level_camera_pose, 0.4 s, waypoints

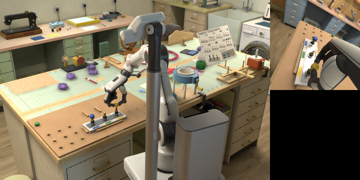R -115 946 1659, 4 99 -11, -92 0 -39, 10, tips 25 44 154, 25 87 156, 9 64 89, -14 61 80, -31 59 73. Base. Camera 1042, 0 45 89, 100 0 0
R471736665504599489408500461010t500500500i500500500m500500500r500500500l500500500 B500500500

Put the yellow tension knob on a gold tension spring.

R471737665505599489408500461000t501510496i502490496r499500500l501500500
